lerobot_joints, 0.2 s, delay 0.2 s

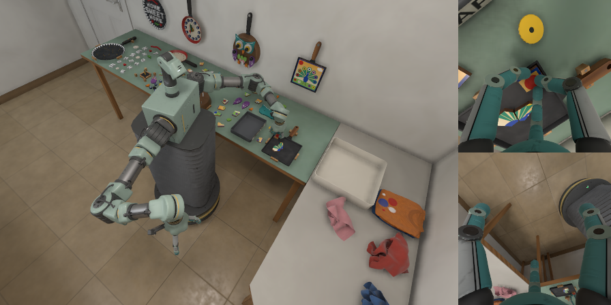R joints 143 93 -118 108 -147 151 26, 311 -539 204, 0 0 -100, -31 95 0, 142, tips 0 -82 147, 71 41 147, -71 41 147. L joints 82 38 -89 86 -146 113 84, 577 292 31, 9 25 -96, 28 92 26, 17, tips 0 8 142, 20 -5 146, -20 -5 146. Torso joints 321. Base. Camera 551 -760 1128, -16 58 -80, 94 33 5
{"right_j1.pos": 142.5, "right_j2.pos": 92.6, "right_j3.pos": -117.6, "right_j4.pos": 107.6, "right_j5.pos": -147.1, "right_j6.pos": 151.5, "right_j7.pos": 25.6, "right_grip.pos": 100, "right_thumb_x.pos": 0.0, "right_thumb_y.pos": -81.8, "right_thumb_z.pos": 146.7, "right_index_x.pos": 70.7, "right_index_y.pos": 40.8, "right_index_z.pos": 146.7, "right_middle_x.pos": -70.7, "right_middle_y.pos": 40.8, "right_middle_z.pos": 146.7, "left_j1.pos": 82.2, "left_j2.pos": 38.3, "left_j3.pos": -89.1, "left_j4.pos": 85.7, "left_j5.pos": -146.5, "left_j6.pos": 112.9, "left_j7.pos": 83.7, "left_grip.pos": 12, "left_thumb_x.pos": 0.0, "left_thumb_y.pos": 8.2, "left_thumb_z.pos": 142.1, "left_index_x.pos": 19.6, "left_index_y.pos": -4.8, "left_index_z.pos": 146.0, "left_middle_x.pos": -19.9, "left_middle_y.pos": -4.9, "left_middle_z.pos": 146.0, "t1.pos": 321.2, "forward.pos": 0.0, "left.pos": 0.0, "turn_left.pos": 0.0}

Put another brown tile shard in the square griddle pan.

{"right_j1.pos": 142.5, "right_j2.pos": 92.6, "right_j3.pos": -117.6, "right_j4.pos": 107.6, "right_j5.pos": -147.1, "right_j6.pos": 151.5, "right_j7.pos": 25.6, "right_grip.pos": 100, "right_thumb_x.pos": 0.0, "right_thumb_y.pos": -81.8, "right_thumb_z.pos": 146.7, "right_index_x.pos": 70.7, "right_index_y.pos": 40.8, "right_index_z.pos": 146.8, "right_middle_x.pos": -70.7, "right_middle_y.pos": 40.8, "right_middle_z.pos": 146.8, "left_j1.pos": 82.3, "left_j2.pos": 38.5, "left_j3.pos": -89.1, "left_j4.pos": 85.5, "left_j5.pos": -146.5, "left_j6.pos": 112.8, "left_j7.pos": 83.5, "left_grip.pos": 26, "left_thumb_x.pos": 0.0, "left_thumb_y.pos": 25.7, "left_thumb_z.pos": 146.5, "left_index_x.pos": 23.6, "left_index_y.pos": -13.6, "left_index_z.pos": 146.9, "left_middle_x.pos": -23.4, "left_middle_y.pos": -13.3, "left_middle_z.pos": 146.9, "t1.pos": 321.2, "forward.pos": 0.0, "left.pos": 0.0, "turn_left.pos": 0.0}
